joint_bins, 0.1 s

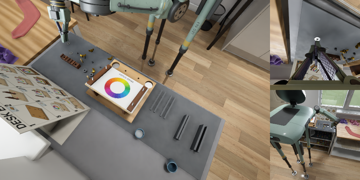R joints 20 112 108 94 92 93 46, 581 -437 827, 49 21 -85, -40 92 -1, 0. Torso joints 592. Base. Camera 804 170 1375, -34 -18 -92, -57 82 5

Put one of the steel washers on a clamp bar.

134 129 135 128 134 132 148 0 128 128 128 128
